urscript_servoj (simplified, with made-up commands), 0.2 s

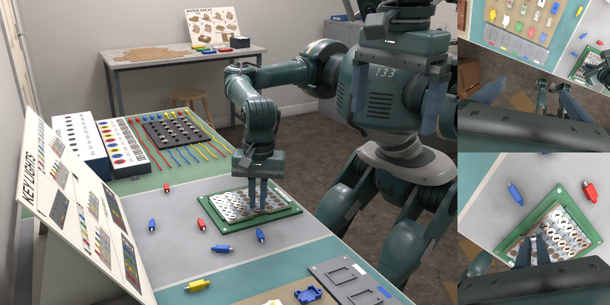R joints 92 2 -90 69 -89 92 18, 495 48 34, 1 -1 -100, 76 -65 1, 11. L joints 144 44 -121 75 -57 109 -154, 456 323 307, 0 0 -100, 0 -100 0, 110. Torso joints 251. Base. Camera 950 663 501, -48 -77 -41, -84 54 -3
right: servoj([1.6004, 0.0322, -1.5626, 1.2107, -1.5578, 1.5975, 0.3152])
right: rq_move(229)
left: servoj([2.5121, 0.7683, -2.1137, 1.3156, -0.9930, 1.8940, -2.6826])
left: rq_move(0)
set_torso([0.251])
set_base([0.000, 0.000, 0.0000])

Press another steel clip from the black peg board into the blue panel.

right: servoj([1.5888, 0.0318, -1.5695, 1.2098, -1.5657, 1.5869, 0.3147])
left: servoj([2.5111, 0.7678, -2.1139, 1.3142, -0.9931, 1.8938, -2.6834])
